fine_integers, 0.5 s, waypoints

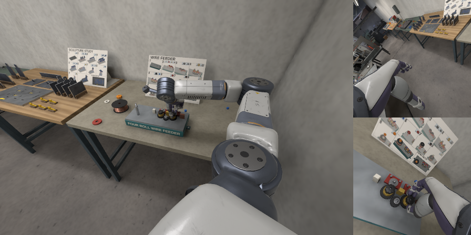R 432 -499 86, 1 0 -100, 27 -96 0, 27, tips 11 26 124, 24 67 125, 6 69 126, -10 43 56, -22 42 51. L 515 366 574, 0 0 -100, -100 0 0, 96, tips 15 12 123, 21 -106 124, 4 -106 125, -13 -107 122, -28 -104 102. Base. Head -55 40. Camera 99 -69 505, 45 -63 -64, -81 -58 0
43182,-49929,8609,31088,4342,142,2684,1131,2611,12417,2397,6704,12512,619,6886,12550,-1029,4267,5618,-2196,4183,5103,51455,36646,57428,22218,-22206,1,9600,1504,1200,12308,2109,-10566,12424,400,-10619,12530,-1254,-10691,12154,-2814,-10437,10222,0,0,0,-9512,6914

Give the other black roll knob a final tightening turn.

43303,-49922,9974,30630,6905,128,2806,1380,2459,12418,2397,6804,12513,609,6842,12550,-1019,4019,6511,-2080,3923,5841,51474,36645,57422,22217,-22206,0,9600,1504,1201,12308,2109,-10566,12424,401,-10619,12530,-1253,-10691,12154,-2814,-10437,10222,8,-20,0,-9502,6905
